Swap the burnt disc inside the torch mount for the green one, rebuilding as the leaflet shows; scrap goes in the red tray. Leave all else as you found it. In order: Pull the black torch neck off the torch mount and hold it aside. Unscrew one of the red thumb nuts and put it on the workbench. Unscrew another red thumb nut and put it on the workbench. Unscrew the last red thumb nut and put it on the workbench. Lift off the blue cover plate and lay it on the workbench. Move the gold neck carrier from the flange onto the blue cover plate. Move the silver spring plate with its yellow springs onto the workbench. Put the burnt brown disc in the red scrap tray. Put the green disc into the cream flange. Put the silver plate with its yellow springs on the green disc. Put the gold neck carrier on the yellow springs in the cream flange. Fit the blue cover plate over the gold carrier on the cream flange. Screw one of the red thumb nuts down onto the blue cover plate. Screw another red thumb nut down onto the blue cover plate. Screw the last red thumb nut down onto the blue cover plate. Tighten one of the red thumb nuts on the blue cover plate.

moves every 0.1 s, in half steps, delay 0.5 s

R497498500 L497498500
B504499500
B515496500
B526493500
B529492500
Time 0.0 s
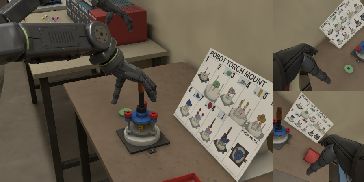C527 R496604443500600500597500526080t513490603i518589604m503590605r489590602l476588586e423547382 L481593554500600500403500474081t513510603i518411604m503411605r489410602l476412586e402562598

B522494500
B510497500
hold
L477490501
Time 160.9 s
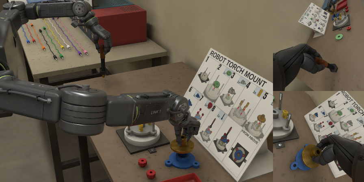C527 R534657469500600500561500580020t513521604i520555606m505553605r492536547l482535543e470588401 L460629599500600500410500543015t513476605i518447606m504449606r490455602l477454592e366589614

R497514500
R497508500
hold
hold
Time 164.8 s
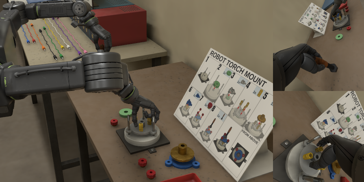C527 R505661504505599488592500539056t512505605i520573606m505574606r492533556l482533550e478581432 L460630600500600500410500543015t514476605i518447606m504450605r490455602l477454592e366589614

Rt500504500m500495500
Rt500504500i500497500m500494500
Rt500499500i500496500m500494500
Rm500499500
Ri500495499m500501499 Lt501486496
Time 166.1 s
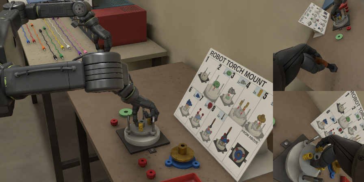C527 R505661503505599488592500538042t513509605i520564605m505565605r492533556l482533550e478581432 L460630600500600500410500543015t513476605i518447606m504450605r490455602l477454592e366589614

R500496497r500500498l500500498
R500484497r500500498l500500498
R500470497r500500498
R497454498r500500498l500501498
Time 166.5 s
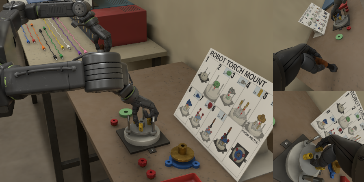C527 R504661503505599488592500538038t513512605i520562605m505564605r492533553l482533548e478581432 L460629600500600500410500543015t513476605i518447606m504450605r490455602l477454592e366589614

R497446498
R497440498
R500440497i499494499r500501499l500501499
R500442497e492466494
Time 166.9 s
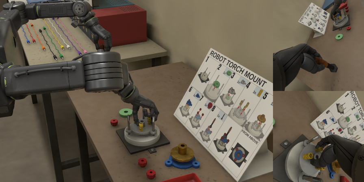C527 R505660503505599488592500538037t513512605i520561605m505563605r492533550l482533545e478580432 L460630600500600500410500543015t513476605i518447606m504450605r490455602l477454592e366589614

R498444499e491466496
R500446507e492470504
R504450518r499501499l500501500e494474515
R512464538
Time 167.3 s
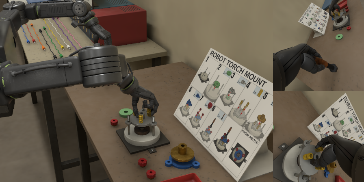C527 R504650503505599488592500538037t513512605i520561605m505563605r492533549l482534544e477576430 L460629600500600500410500543015t513476605i518447606m504450605r490455602l477454592e366589614

R519480556
R521490570
R524496575
R525500578t500517497r500501500
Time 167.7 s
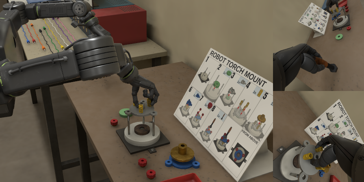C527 R505641504505599488592500538037t513512605i521561605m505563605r492534548l482535543e476570429 L460630600500600500410500543015t513476605i518447606m504450605r490455602l477454592e366590614

R525504581
R526518583e492534588
R525534581e488542591
R522552571
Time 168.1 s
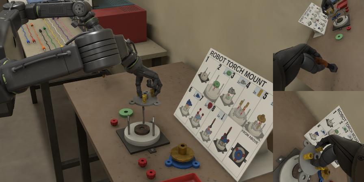C527 R508637515504599488592501538037t513512605i521561605m505563605r491535547l482535543e476569437 L460630600500600500410500543015t513476605i518447606m504450605r490455602l477454592e366589614

R517564557
R514568545e490584555
R511568535e489594542 Le503500502
R510566530e486598537
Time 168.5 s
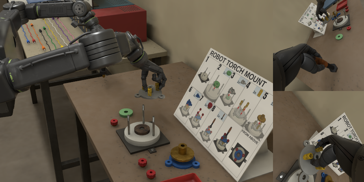C527 R513639529504599487592501538037t513512605i521561605m505563605r491536547l482535543e475573451 L460629600500600500410500543015t513476605i518447606m504450605r490455602l477454592e366589614

R508564526e480590535
R506556519e477574531
R503546512e479558525
R501540506e481548519
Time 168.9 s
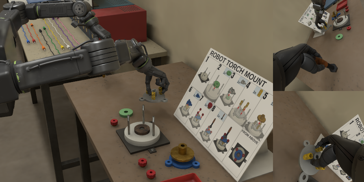C527 R517649539504599487592501538037t513512605i521561605m505563605r491536547l482535543e473584464 L460630600500600500410500543015t513476605i518447606m504450605r490455602l477454592e366590614

R499538502e484544515
R498530499e486538512
R500522497e488530509
R500514497e489522505
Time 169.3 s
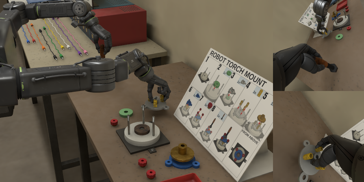C527 R519661545504599488592501538037t513512605i521561605m505563605r491536547l482535543e470599470 L460629600500600500410500543015t513476605i518447606m504450605r490455602l477454592e366590614

R498510496e492516504
R498508496e492514507
R497506498e491516508
R497504498e492512504
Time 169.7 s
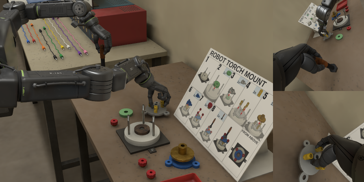C527 R519668546504599488592501538037t513512605i521561605m505563605r491536547l482535543e468607473 L460630600500600500410500543015t513476605i518447606m504450605r490455602l477454592e366589614

Re495506504
hold
hold
R498500496t500509499i499497500m500494499
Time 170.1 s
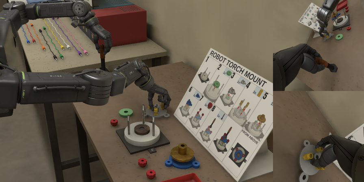C527 R519671546505599488592500538037t513512605i521561605m505563605r491536547l482535543e467610473 L460629600500600500410500543015t513476605i518447606m504450605r490455602l477454592e366589614

Rt501500500i500499500m500499500
Rt500499500i500501500m500501500
Rt500499500i500501500m500502500
R497498498t500498500i500502500m500502500
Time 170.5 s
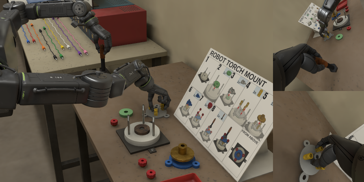C527 R519671546505599488592500538037t513512605i521561605m505563605r491536547l482535543e466612473 L460630600500600500410500543015t513476605i518447606m504450605r490455602l477454592e366589614

R497496498t500498500i500503500m500503500
R498494496t500493500i499511500m500509500r500500501l500498502
R498490496t500488500i499515500m500513500r500498505l500499502
R498478496t500491500l500498504 Lt503486496
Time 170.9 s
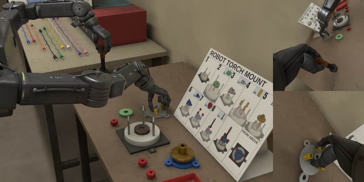C527 R519671546505599488592500538040t513511605i521563605m505565606r491536547l482535543e466612473 L460629600500600500410500543015t513476605i518447606m504450605r490455602l477454592e366589614

R498462496r500499503l500500503
R496442492i500502500r500500502l500500502
R495428484500498500500r500500502l500500501
R484422464502490501500l500500501
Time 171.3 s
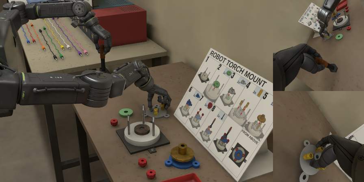C527 R519671546505599488592500538052t513506605i521570606m505571606r491535548l482534544e466612473 L460630600500600500410500543015t513476605i518447606m504450605r490455602l477454592e366589614

R478422439505480504500r500500502l500500501e547462406
R470424419506472505500l501500501e547462376
R465426405505468506500e537466368
R461434397505466506500r500500501l501500501
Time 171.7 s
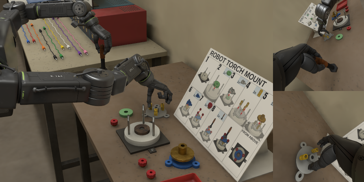C527 R519664546505599488592500538068t513499605i520579605m505579606r492534553l481534547e468609471 L460630600500600500410500543015t514476605i518447606m504450605r490455602l477454592e366589614

R458444392507464508500
R457462386507462508500
R456480384506460509500l500499501
R461498392506462509500
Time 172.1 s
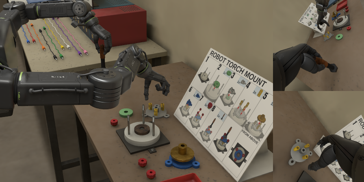C527 R515651536505599492587499549068t513499605i520580606m505579606r492534555l482534549e475603456 L460630600500600500410500543015t514476605i518447606m504450605r490455602l477454592e366590614

R466514408504468508500
R476538438504478505500
R486558465e485520467 Lt501486496
R493570485
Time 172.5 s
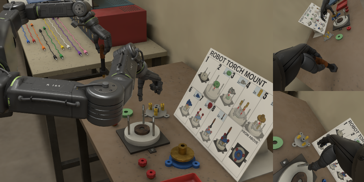C527 R508642517504600497574499567068t513499605i520580606m505579606r492534556l482534549e478600430 L460629600500600500410500543015t514476605i518447606m504450605r490455602l477454592e366590614

R498570493
R498572496
R497570498
R498562499
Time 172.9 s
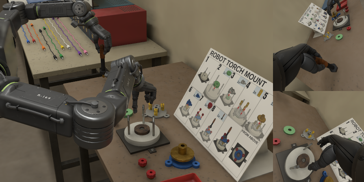C527 R502645503501600500561499579068t513499605i520580606m505579606r492534556l482533550e474602411 L460629599500600500410500543015t514476605i518447606m504450605r490455602l477454592e366590614

R498550499
R498530499
hold
hold
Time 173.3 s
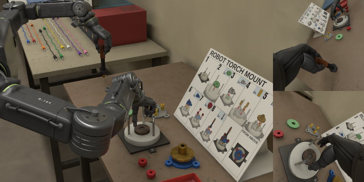C527 R502658502500600500560500580068t513499605i520580606m505579606r492534556l482533550e472607409 L460630600500600500410500543015t513476605i518447606m504450605r490455602l477454592e366590614

R498498496
hold
Rt500502500i500498500m501498500
Rt500504500i500496500m501496500
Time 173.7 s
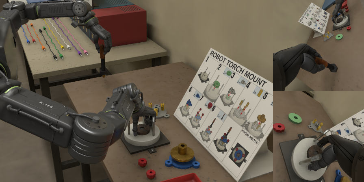C527 R502666502500600500560500580068t513499605i520580606m505579606r492534556l482533550e471612410 L460630600500600500410500543015t513476605i518447606m504450605r490455602l477454592e366590614

Rt500504500i500496500m500496500
Rt500504500i500496500m500495500
Rt500504500i500496500m500495500
Rt500504500i500496500m500495500
Rt500504500i500496500m500495500
Rt500504500i500495500m500495500
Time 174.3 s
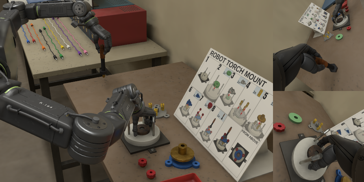C527 R502666502500600500560500580066t513500605i520578606m505579606r492534556l482533550e471612410 L460630600500600500410500543015t513476605i518447606m504450605r490455602l477454592e366590614

Rt500499500m500500499
Rt500504500i500499500m500498499
Rt500513500i499496500m500494499r500500498l500500498
Rt501522497i499492499m500490498l501500498
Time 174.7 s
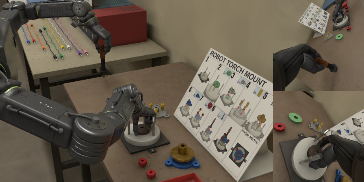C527 R502666502500600500560500580055t513505605i520573605m505572606r492534556l482533550e471612410 L460629600500600500410500543015t513476605i518447606m504450605r490455602l477454592e366590614

R498496499t501522497i499490499m500490498r500500497l501500498
R498484499t501522497i499489499m500488498l501500498
R498466499i499488499r500500498
R498444499r500500498l500500498
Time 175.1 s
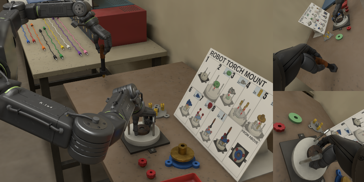C527 R502666502500600500560500580051t513506605i520570606m505570605r492534556l482533550e471612410 L460629600500600500410500543015t513476605i518447606m504450605r490455602l477454592e366590614

R498432496i499489499r500500498l500500498
R498424496e508460496
R498424496r500500498l500501498e508458499
R499424494
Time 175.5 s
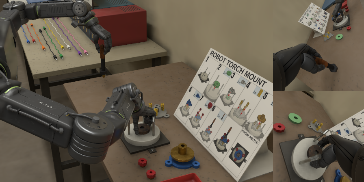C527 R502665502500600500560500580048t513508605i520570605m505569605r492534553l483533547e471612410 L460629600500600500410500543015t513476605i518447606m504450605r490455602l477454592e366590614

R503428490
R510442470500496500500r500501498l500501499
R517460450500494500500
R524480431500490500500
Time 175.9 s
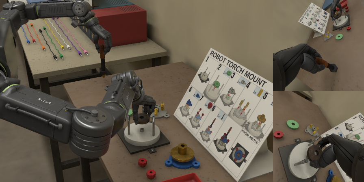C527 R502653502501600500560500580048t513508605i520569605m505569605r492533551l482533545e472607409 L460629600500600500410500543015t513476605i518447606m504450605r490455602l477454592e366589614

R528492421502490501500
R534502410500488500500
R538508401499488502500t502522497r500501499
R541516391499486502500
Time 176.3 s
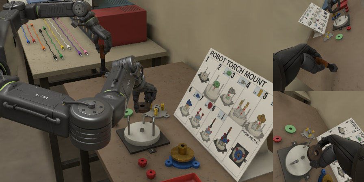C527 R503643500501600500560500580048t513508605i520569605m505569605r492534549l482534544e473600407 L460630600500600500410500543015t513476605i518447606m504450605r490455602l477454592e366589614

R542522385500484500500
R545530382500482500500e463502453
R545536382500482500500e467502461
R544540383500484500500
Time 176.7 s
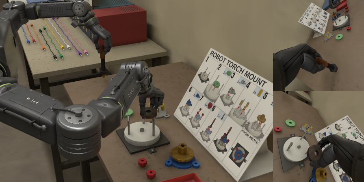C527 R509640485501600500554499584048t513508605i520569605m505569605r492534548l482535543e468599397 L460629599500600500410500543015t513476605i518447606m504450605r490455602l477454592e366589614

R544540383498484499500
R542540385498484499500
R542540385498484499500
R541536394500486500500
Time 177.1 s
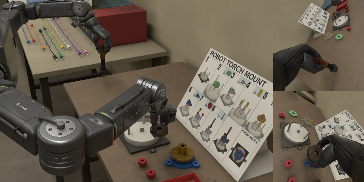C527 R517645465500600500545500589048t514508605i520569605m505568605r492535547l482535543e460600387 L460629599500600500410500543015t513476605i518447606m504450605r490455602l477454592e366589614

R535534404498486499500
R527530426498488499500
R520526443498490499500
R513526462
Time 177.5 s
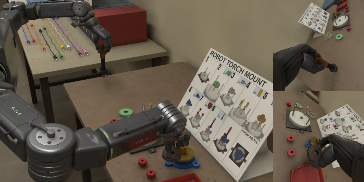C527 R525652444500600500536500593048t514508605i520569605m505568605r492535547l482535543e456601383 L460629599500600500410500543015t513476605i518447606m504450605r490455602l477454592e366590614

R509526474
R503530485t500522497r499501500
R502532491
R498530496e506506509
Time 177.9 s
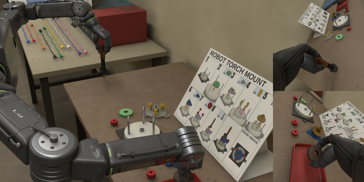C527 R531659428500600501528500596048t514508605i520569605m505568605r492535547l482535543e456604384 L460629599500600500410500543015t513476605i518447606m504450605r490455602l477454592e366590614

R498528499
R497526500
R498526499
R498524499
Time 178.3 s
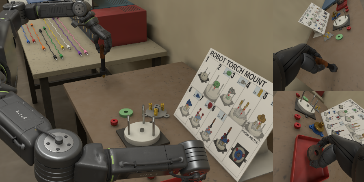C527 R533664423500600500526500596048t513508605i520569605m505568605r491536547l482535543e458607386 L460629599500600500410500543015t513476605i518447606m504450605r490455602l477454592e366590614

R498520499
hold
R497506500
R497500500
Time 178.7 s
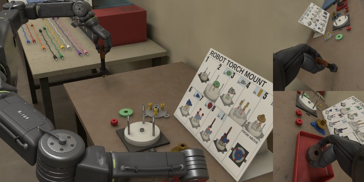C527 R533669423500600500526500596048t513508605i520569605m505568605r491536547l482535543e458608387 L460629599500600500410500543015t513476605i518447606m504450605r490455602l477454592e366589614

hold
hold
R498500499t500517498i499492499m500491498
Rt500506500i500497500m500497500
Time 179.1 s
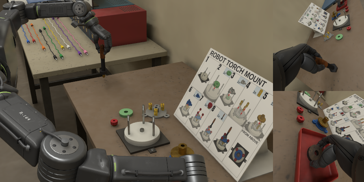C527 R533673423500600500526500596048t513508605i520569605m505568605r491536547l482535543e459610388 L460629599500600500410500543015t513476605i518447606m504450605r490455602l477454592e366589614

Rt500499500i500501500m500501500
Rt500499500i500501500m500501500
R498498499t500499500i500502500m500502500
R498494499t500498500i500502500m500502500
R497478500t500495500i500506500m500507500r500499501l500500501
R497458500t500490500i500511500m500512500r500499504l500499503
R496438502t500490500i500511500m500512500r500499503
R494424508r500499505l501499504
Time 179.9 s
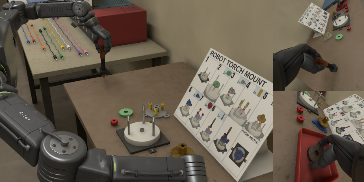C527 R533673423500600500526500596052t513506605i520571605m505570605r491536547l482535543e459610388 L460629599500600500410500543015t513476605i518447606m504450605r490455602l477454592e366589614

R485418531l501499503
R477418552500502500500r500500504l501499503
R467420575500504500500r500500502e493466485
R463420587502506501500r500500502l500500501
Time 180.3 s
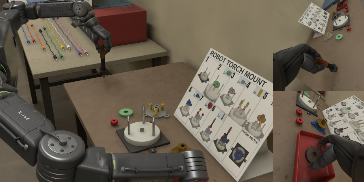C527 R533669423500600500527500596069t513498605i521580606m506580606r491535550l482534545e458609387 L460629599500600500410500543015t513476605i518447606m504450605r490455602l477454592e366589614

R459426599502506501500
R456436604502506501500
R454454610502506501500
R452470616503508500500
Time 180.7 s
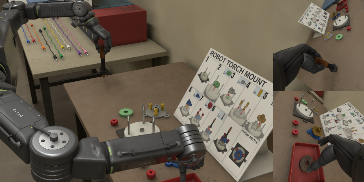C527 R531656428500600500527500596078t513494605i521585605m506585606r491534554l482533549e457604384 L460629599500600500410500543015t513476605i518447606m504450605r490455602l477454592e366589614

R451486620503508500500e527494530
R451492620501508498500
R450496619502506501500
R450498619502508501500
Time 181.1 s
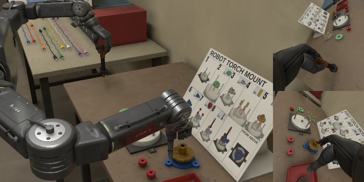C527 R523642447500600499531501595078t513494605i520585605m506585606r491534555l482533550e457599383 L460629599500600500410500543015t513476605i518447606m504450605r490455602l477454592e366589614

R450500619502508501500
R450498622501508498500e544498575
R450498619501508498500
R448498621501506498500
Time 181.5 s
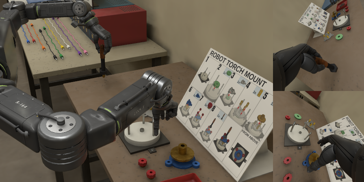C527 R515639469500600500536500593078t513494605i520585605m506585606r491534556l482533550e461598388 L460629599500600500410500543015t513476605i518447606m504450605r490455602l477454592e366589614

R450500619502508501500
R451506618502508501500
R453522614503508500500e526510603
R454540610501506498500
